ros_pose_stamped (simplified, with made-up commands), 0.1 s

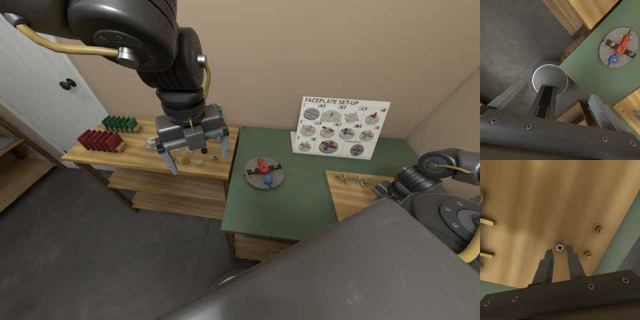R 158 -654 47, 0 0 -100, -100 2 0, 24. L 384 -45 389, 0 0 -100, 0 -100 0, 110. Base. Camera 122 -32 673, 60 -26 -76, -40 -92 0
right_pose: {position: {x: 0.1580, y: -0.6543, z: 0.0472}, orientation: {x: -0.701, y: 0.714, z: 0.000, w: 0.000}}
right_gripper: {position: 0.0237}
left_pose: {position: {x: 0.3840, y: -0.0450, z: 0.3887}, orientation: {x: 1.000, y: 0.000, z: 0.000, w: 0.000}}
left_gripper: {position: 0.1100}
base: {forward: 0.0000, left: 0.0000, turn_left: 0.000}

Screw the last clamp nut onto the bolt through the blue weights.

right_pose: {position: {x: 0.1580, y: -0.6546, z: 0.0409}, orientation: {x: -0.701, y: 0.713, z: 0.000, w: 0.000}}
left_pose: {position: {x: 0.3839, y: -0.0447, z: 0.3888}, orientation: {x: 1.000, y: 0.000, z: 0.000, w: 0.000}}
